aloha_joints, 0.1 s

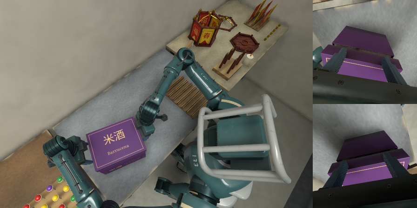R joints 111 25 -96 114 100 -76 41, 385 -8 194, 15 16 -98, -74 67 0, 80. L joints 89 27 -70 58 92 -109 -99, 565 193 194, -16 -17 -97, 74 -67 0, 80. Torso joints 299. Base. Camera 235 230 1008, 16 -45 -88, -91 -40 4
[1.560, 0.468, -1.228, 1.006, 1.612, -1.896, -1.727, 0.72, 1.934, 0.432, -1.671, 1.988, 1.750, -1.320, 0.715, 0.73, 0.299, 0.000, 0.000, 0.000]

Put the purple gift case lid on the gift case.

[1.554, 0.459, -1.220, 1.013, 1.639, -1.902, -1.721, 0.72, 1.932, 0.430, -1.667, 1.980, 1.724, -1.294, 0.718, 0.73, 0.299, 0.000, 0.000, 0.000]
